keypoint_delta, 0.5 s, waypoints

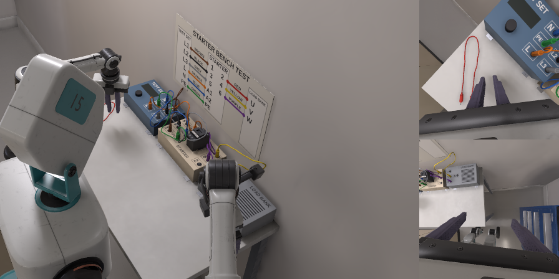R 115 904 669, 10 96 26, 39 20 -90, 128. L -264 1212 1433, 1 99 12, 100 0 -3, 22. Base. Camera 1309, 7 68 73, 100 -10 0

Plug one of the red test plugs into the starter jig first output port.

R500500500 L413542501499494415499494414 B500500500
